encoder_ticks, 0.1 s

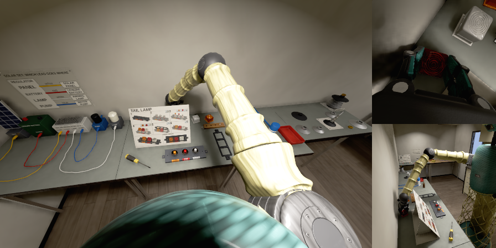R joints 104 13 21 69 -63 -51 -56, 912 -305 46, 5 -36 -93, -99 -11 0, 55. Torso joints 808. Base. Head -22 46. Camera 125 -31 807, 64 -26 -72, -37 -93 0
3233,2195,2286,2831,1327,1467,1408,55,808,0,0,2048,1798,2572

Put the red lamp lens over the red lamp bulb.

3262,2203,2281,2858,1329,1465,1405,50,808,0,0,2048,1799,2572
